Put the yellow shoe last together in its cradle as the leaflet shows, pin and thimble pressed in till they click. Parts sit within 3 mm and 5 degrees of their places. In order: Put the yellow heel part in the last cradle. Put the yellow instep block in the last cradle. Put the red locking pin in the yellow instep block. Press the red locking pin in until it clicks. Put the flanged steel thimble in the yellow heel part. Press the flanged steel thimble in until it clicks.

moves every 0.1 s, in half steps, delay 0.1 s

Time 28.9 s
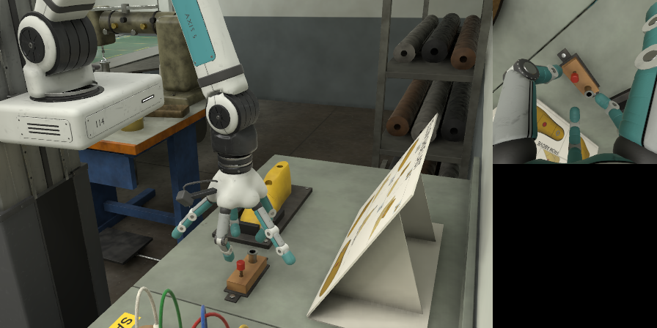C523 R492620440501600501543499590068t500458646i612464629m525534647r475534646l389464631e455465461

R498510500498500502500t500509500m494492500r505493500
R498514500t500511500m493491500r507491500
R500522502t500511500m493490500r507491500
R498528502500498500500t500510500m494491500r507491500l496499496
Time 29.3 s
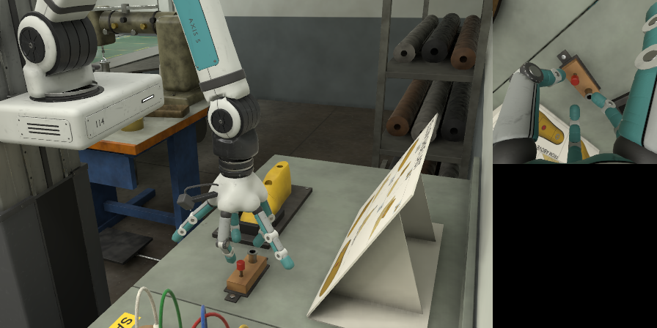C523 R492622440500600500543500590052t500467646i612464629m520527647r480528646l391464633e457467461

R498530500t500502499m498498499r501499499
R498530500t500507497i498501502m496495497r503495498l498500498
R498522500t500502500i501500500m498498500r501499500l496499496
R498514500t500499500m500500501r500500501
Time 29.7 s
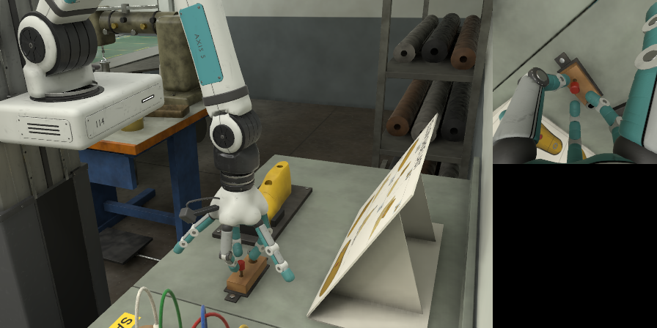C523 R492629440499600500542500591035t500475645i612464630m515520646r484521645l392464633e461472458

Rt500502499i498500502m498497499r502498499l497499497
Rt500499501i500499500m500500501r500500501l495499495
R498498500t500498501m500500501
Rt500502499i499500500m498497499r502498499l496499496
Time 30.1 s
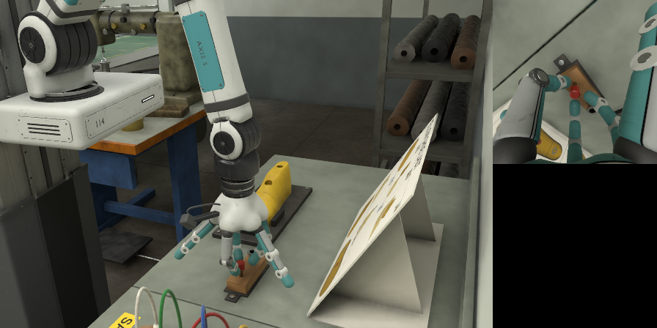C523 R492631440500600500542500591032t500476646i612463630m514519647r485520646l392465634e462473457

Rt500500501i501500499m499499500r500499500l495498495
Rt500503501i501500499m498497500r502497500
Rm498497501
Rt500504500r502497500
Rt500505500m497496500r503496500
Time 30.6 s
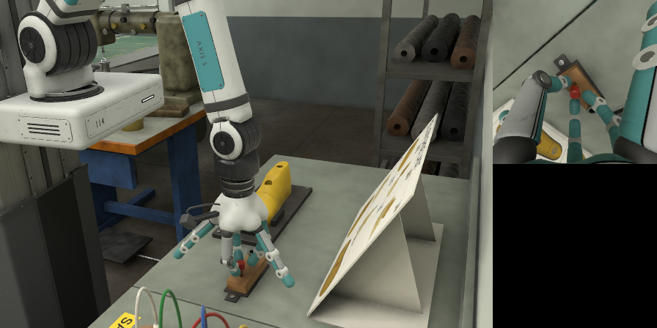C523 R492631440500600500542500591026t500479647i613463629m511516647r487518646l391464632e462473457

Rt500505500m497495500
Rt500505500m497495500r503497500
Rt500505500m497495500r503496500
Rt500505500m496495499r503496500
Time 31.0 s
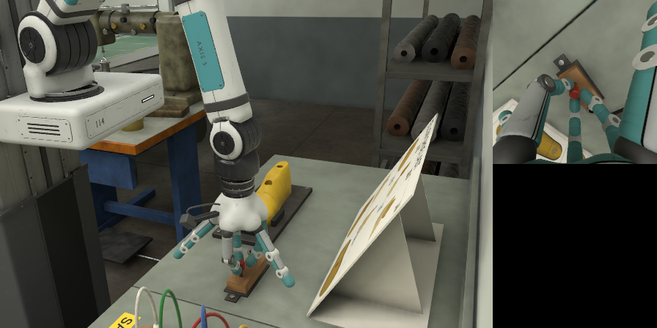C523 R492631440500600500542500591016t500484647i613463629m508511647r490514646l391464632e462473457

Rt500500499m499499499r503496500
Rt500499499
Rt500507496i499501501m496494496r502497497l497499498
Rt500513494i494502505m493491494r504494495l501500500
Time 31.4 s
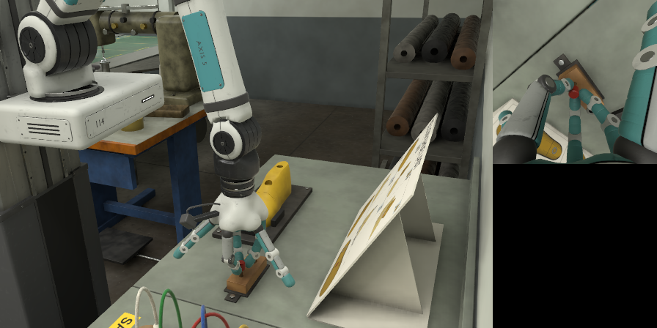C523 R492631440500600500542500591013t500484647i613463629m508511647r492511647l391464632e462473457

Rm494491495l504501504
Ri494502505l506502505
R498492500t500510495i494502505l506502505
R498482500i494502505l506502505
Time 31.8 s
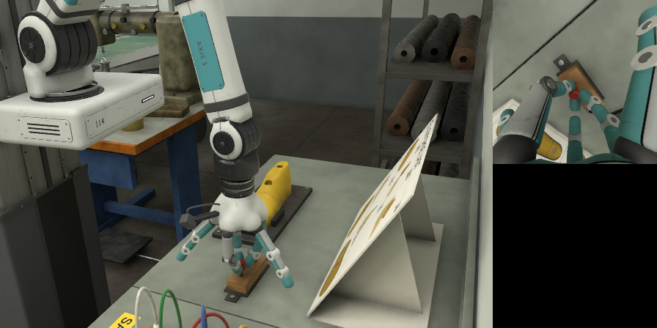C523 R492631440499600500542500591011t500486647i607465634m507510647r492512646l394465635e462473457

R498472500i494502504l506502504
R498458500i494502504l506502504
R500434502i494502504
R500412510i493502504l505502503
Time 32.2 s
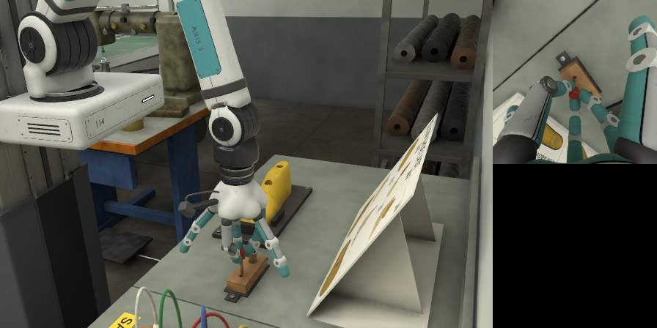C523 R492624440500600500542500591011t500486647i600468639m507510647r492512646l401468640e458469460

R505410538i493502504l505502503
R514422568t500511494i494502503m494490494r505492495
R520452596t500513493i494502503m493489493r506491494l504501502
R522482610t500514492m493488492
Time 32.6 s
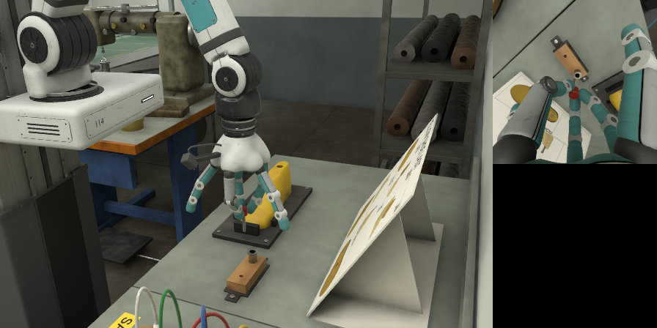C523 R495606451500600499542501591011t500486647i592470643m507510647r492511646l406469643e447457471

R525496617
R525500617r507491494l502501501
R523500616502502500500l502501501
R523500616
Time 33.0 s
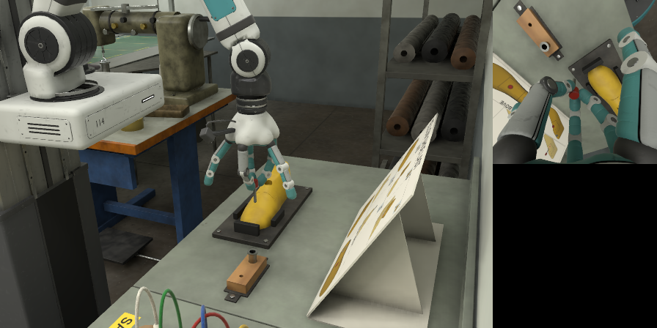C523 R501605477499600499542501591010t500487647i589471645m507510647r492511646l408470644e447455483

R523500616
R523500616
R523500614
R523502606
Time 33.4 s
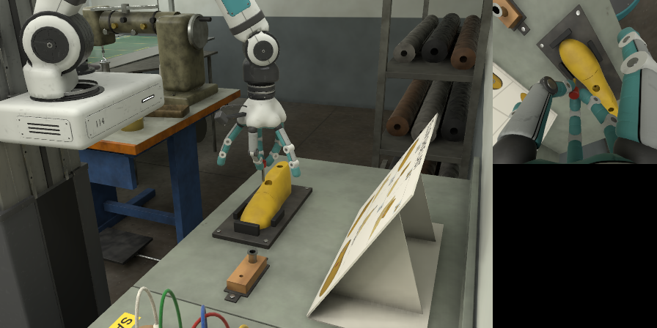C523 R506605503499600499543501590010t500487647i589471645m507510647r492511646l409471645e450457495

R516512576
R508518544
R503512519t500512494m494490494r505492495l502500500
Rt500510495m495491495r504493496
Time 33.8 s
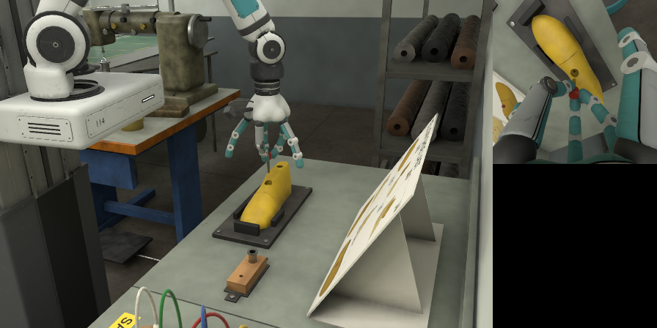C523 R509607518499600499543501590010t500487647i589471645m507510647r492511646l410471645e454460503

hold
hold
R496510497
R496520497500498498500
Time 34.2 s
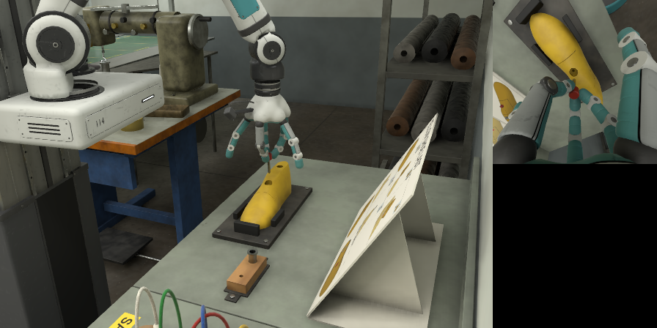C523 R509608518499600500543500590011t500486647i589471645m507510647r492511646l412471645e455460503

R497528495
R495532495
R496528497
R496520499
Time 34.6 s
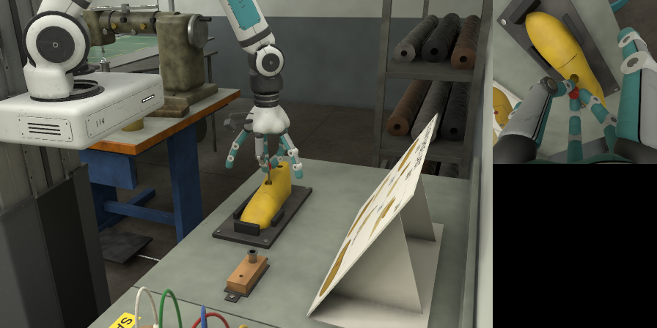C523 R509615517500600500542500591011t500486647i589471645m507510647r492511646l412471645e459463504

R498512500
R498506498
R498502498
hold
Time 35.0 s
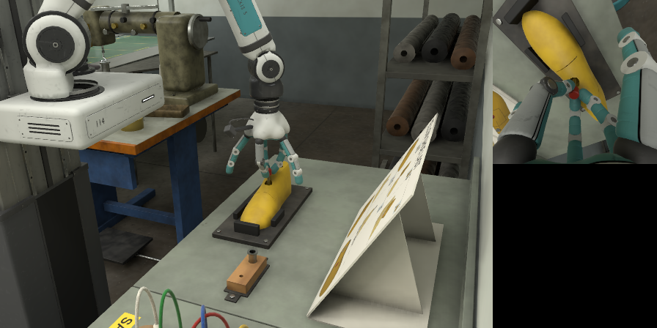C523 R509617517500600500542500591011t500486647i589471645m507510647r492512646l412471645e461465505

hold
R496506499
R496514499
R498514500
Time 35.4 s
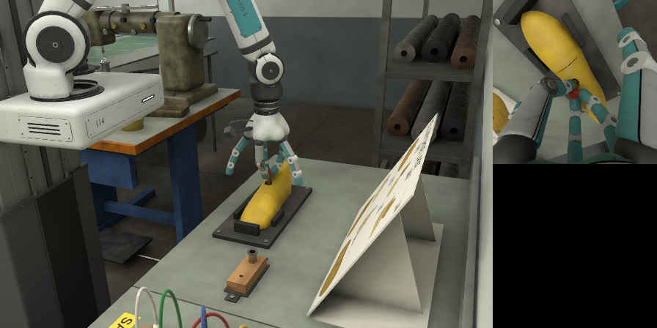C523 R509619517500600500542500591011t500486647i589471645m507510647r492512646l412471645e462466505

R498510500
Rt500512493m495490494r505492495
Rt500513492m494489493r506491494
Rt500514492m493488493r506490494
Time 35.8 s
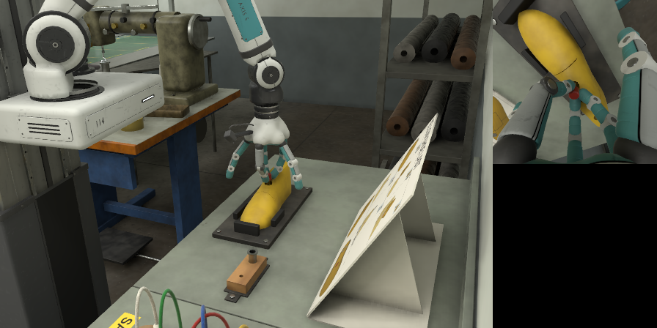C523 R509621517500600500542500591011t500487647i589471645m507510647r492512646l412471645e463467505

hold
Rt500509495m496492495r504494496
Rt500503499m499497499r501498499
Rt500499500m500501500r500501500
hold
Rt500499499m501501499r499501499
hold
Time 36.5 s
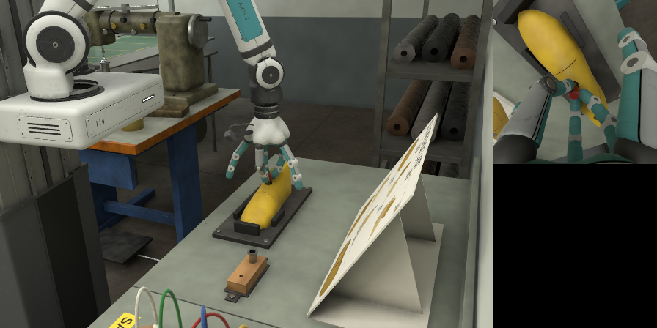C523 R509621517500600500542500591014t500485647i589471645m508511648r491513647l412471645e463467505

Rt500497500i503499499m502503500r498502500l497499499
Rt500496500m503504500r498503500
Rm502503500
Rt500499500i511497493m502502500r499501501l489497494
R498496498i513496492l485495491
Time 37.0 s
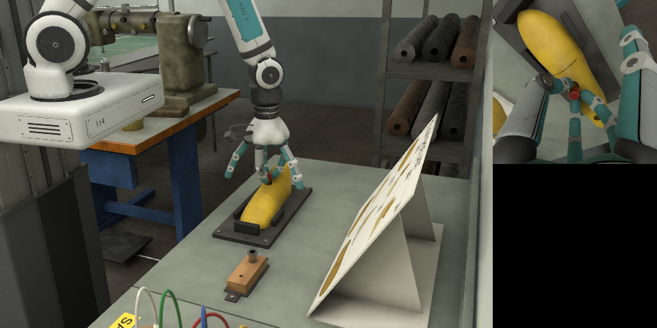C523 R509621517500600500542500591021t500481647i592470644m511515647r489515646l409470644e463467505

R498488498i513496492l485495490
R498478498i512496491r500499500l488496491
R496474497i508497493l492498493
R497476495l494499495
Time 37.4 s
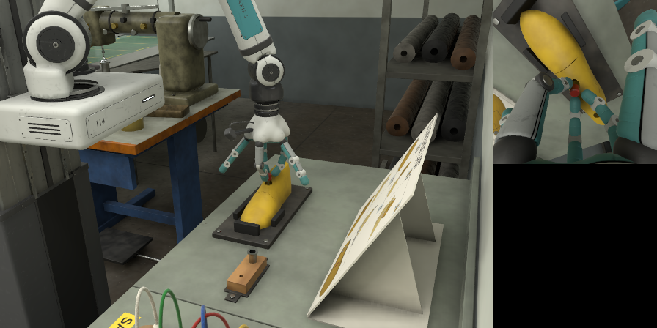C523 R509618517500600500542500591022t500481647i607465635m511515647r489516647l393465634e462466505

R499484496l497499497
R498494498i504499496m499500499
hold
R498498500l499500499
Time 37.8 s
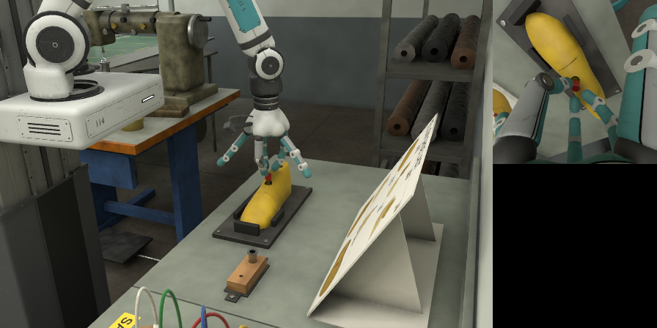C523 R509615516500600500542500591021t500481647i609465633m511515647r489515647l388463630e460464504

Rt500502500m499498500r502498500
Rt500505500m498496500r504495500
Rt500505500
Rt500505500m497496500r504495500
Rt500505500m497496500r504495499
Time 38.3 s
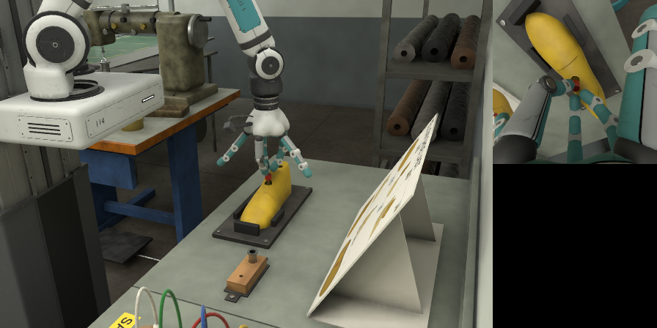C523 R509615516500600500542500591013t500486647i609465633m509512647r492511647l387463629e460464504

Rt500505500m497496500r504495499
Rt500506500m497496500r504494501
Rt500506500m496495500r504494502
Rm495494502r504495501
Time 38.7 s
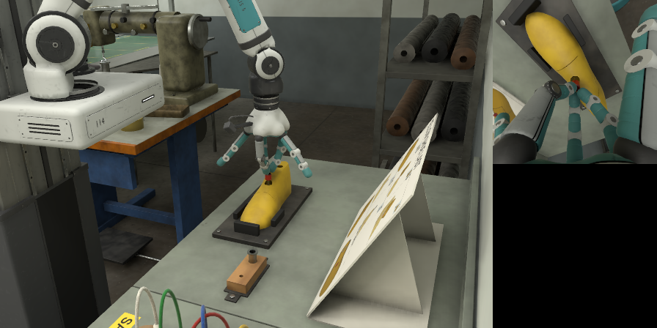C523 R509615516500600500542500591003t500492647i609465633m507508648r494507649l387463629e460464504

R498502500t500505497m493493499r506493497l501500501
R498508500t500518488i501499499m488486487r515482488l503501503
R498514498t500520486i497501502m486484483r516481486l506502505
R496520497t500519487i491503507r516483487l506502505
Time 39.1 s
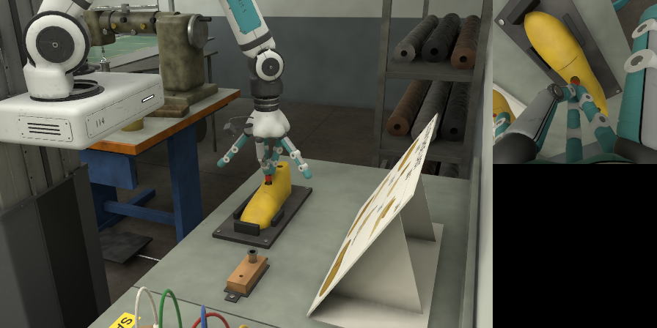C523 R509616517500600500542500591000t500495646i609465633m506504650r494503650l389464630e460464504

R494522497t500512493i491503507m491492491r511489492l506502505
R492526498t500504498i490503507m494497496r507495496l506502505
R494526499t500501499i499500500m496498497r506497497l506502505
R496522497t500501498i505499497r505497497l506502504
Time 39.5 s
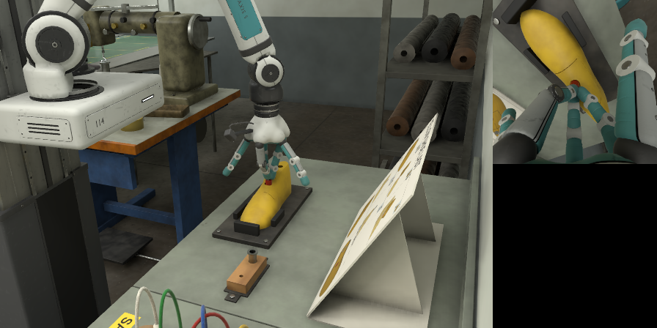C523 R509620517500600500542500591000t500496646i596469642m507506648r494504650l396466636e463467505

R494522497i508497494r505498498l506502504
R493526497t500510493i510497493m491492493r509492494l502501501
R493530497t500527480m482480481r519478481
R493532497t500538463i504499497m475471466r527467465l501500501
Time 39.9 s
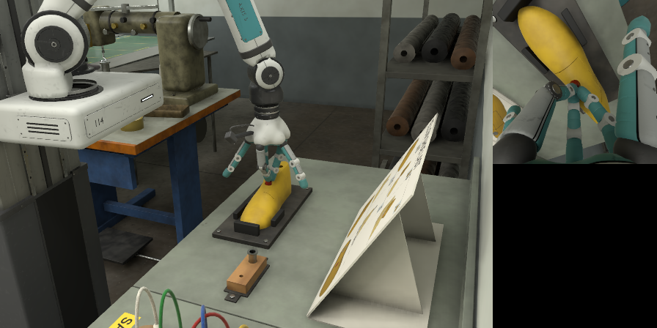C523 R510621517502600500542499591000t500494646i601467639m507504647r496502649l401468640e464467505

R491532494t500540460i499500500m474470463r528465461l505501503
Ri497501502m474471464l507502504
Rt500538462i496501503
Ri494502504l505502502
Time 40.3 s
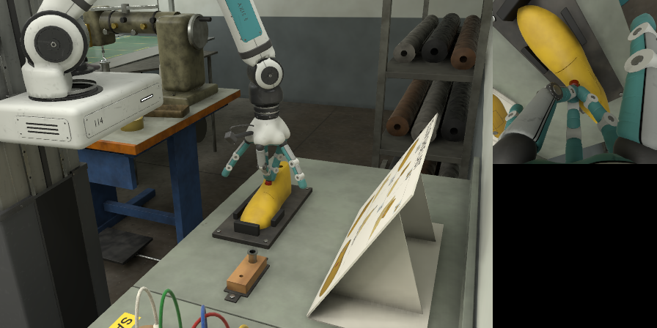C523 R509621517502600500542499591000t500496645i602467639m507503647r495501649l406470643e464468505

R491530494t500538463m475471465r528467464l503501502
R491518494t500527476i499500500m481480477r521476475l497499498
R491502492t500502494i509497494m496500493r506497492l485495491
R492470486t500480501i514495489m507515499r492517497l481494487
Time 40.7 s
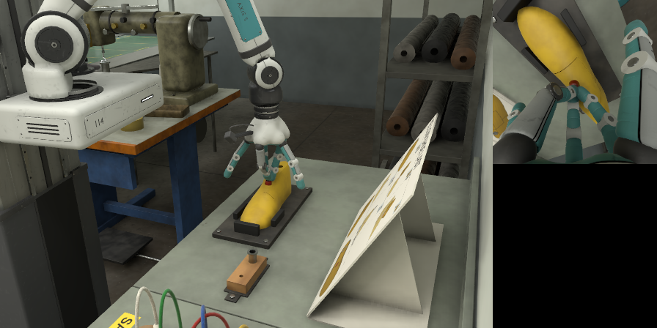C523 R509621517501600500542499591000t500496644i597468641m506504646r495502650l407470643e464467505

R491440472t500477503i514496489m509517501r490518498
R484446434t500480504m508515503l490497492
R477474396m505508502r493510501
R479492378r497504500
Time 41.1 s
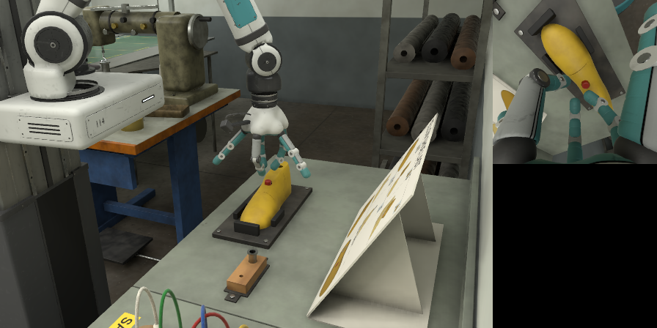C523 R507611506500600500542500591032t500475646i612464630m514519646r487519647l389464631e457461500

R479498376500500500500m500501500
R477500375t500500501
R477498375t500501501r500499500
R477500377m500499500
